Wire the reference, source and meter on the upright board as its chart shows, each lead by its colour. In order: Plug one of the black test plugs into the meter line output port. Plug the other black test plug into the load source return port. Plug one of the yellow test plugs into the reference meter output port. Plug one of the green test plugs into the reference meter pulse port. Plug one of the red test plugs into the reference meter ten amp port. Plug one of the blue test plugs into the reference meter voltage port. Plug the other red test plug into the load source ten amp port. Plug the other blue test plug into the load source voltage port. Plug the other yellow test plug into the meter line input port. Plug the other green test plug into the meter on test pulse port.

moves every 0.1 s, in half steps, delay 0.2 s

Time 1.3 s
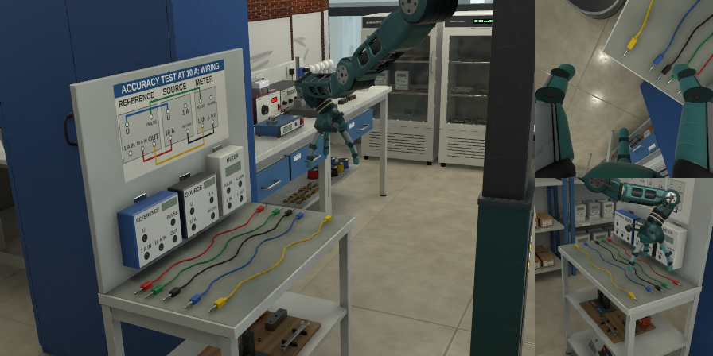C518 R544641729500600500410500543148t500416653i573542653m427542653e557567680

hold
B505500500
B517500500
B529500500
B532500500
B524500500
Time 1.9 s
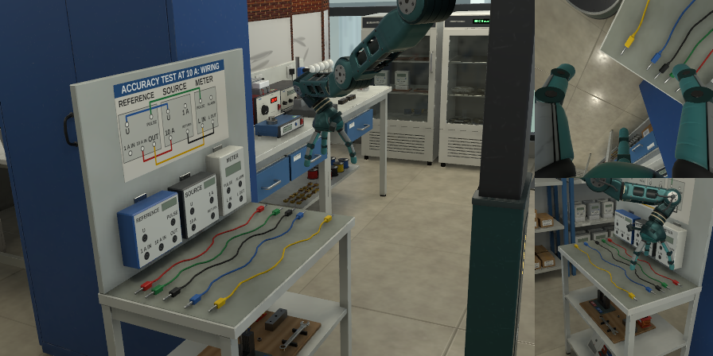C518 R539640731499600500410499543148t500416653i573542653m427542653e551567683

hold
hold
hold
hold
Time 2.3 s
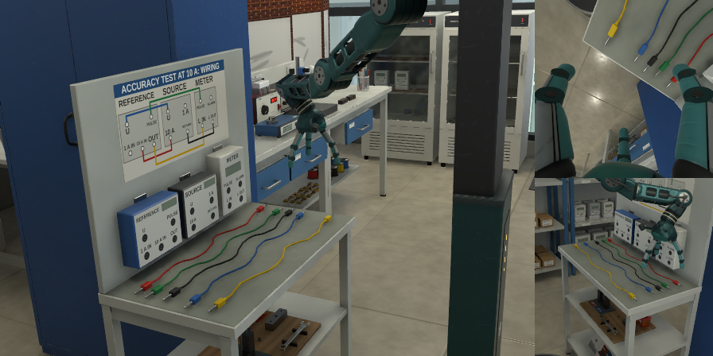C518 R530642735501600500410501543148t500416653i573542653m427542653e545567686

hold
hold
hold
hold
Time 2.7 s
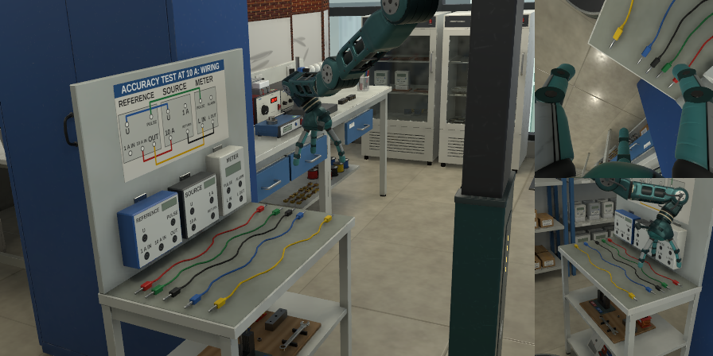C518 R532641735500600500410500543148t500416653i573542653m427542653e546567685

hold
Rt500502500i499499500m501499500
R500496500t500507500i494497500m506497500
Rt500512500i490494500m510494500
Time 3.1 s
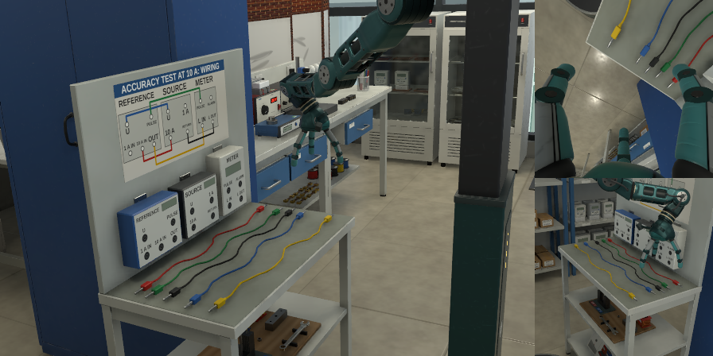C518 R533640734500600500410500543148t500416653i573542653m427542653e546567685

Rt500511500i490494500m510494500
Rt500509500i491495500m509495500
Rt500506500i491495500m509495500
Rt500504500i491495500m509495500
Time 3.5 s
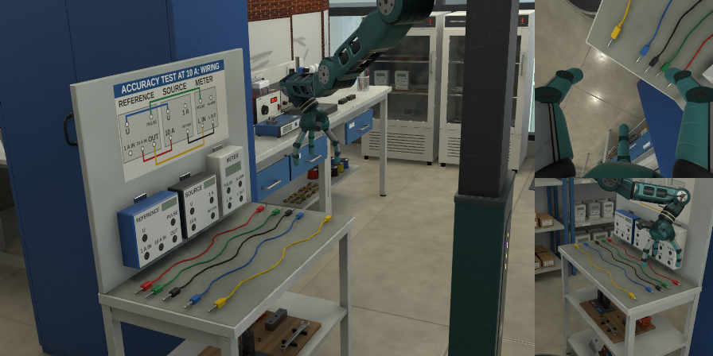C518 R532641735500600500410500543125t500429653i561535653m439535653e545567686

Rt500505500i491495500m509495500
Rt500506500i491495500m509495500
Rt500508500i490495500m510495500
R497502503502502499500t500508500i490494500m510494500
